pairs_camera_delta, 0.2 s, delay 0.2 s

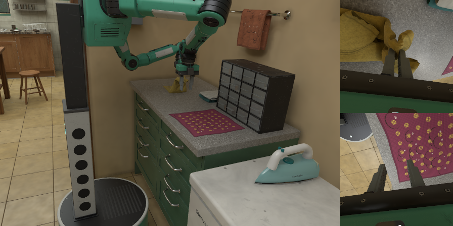R 84 -131 1353, -5 93 37, 94 -8 32, 40. L 82 -253 1848, 7 100 6, 34 4 -94, 8. Base. Camera 1485, 5 -92 -38

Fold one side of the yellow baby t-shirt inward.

R: position x=+0 y=+0 z=+0 | L: position x=-15 y=-17 z=+34 rotation rx=-5.1 ry=+0.5 rz=-1.9 grip=-1 | base forward=+0 left=+0 turn_left=+0.0
